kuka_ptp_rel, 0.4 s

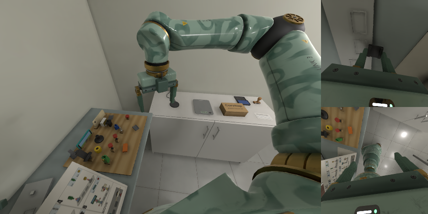R joints 119 39 -100 113 -103 108 -143, 383 -150 1272, 0 0 -100, 0 -100 0, 110. L joints 67 81 -111 108 83 -57 32, 283 442 915, 0 0 -100, -34 -94 0, 39. Torso joints 482. Base. Camera 104 -34 1526, 68 -31 -67, -41 -91 0

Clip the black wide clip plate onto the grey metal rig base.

R: PTP_REL {A1 -0.02, A2 -0.01, A3 -0.03, A4 -0.09, A5 -0.01, A6 -0.01, A7 -0.08}
L: PTP_REL {A1 -4.14, A2 8.98, A3 -0.98, A4 -3.76, A5 2.05, A6 9.49, A7 -8.50}
L: GRIP(29.8)
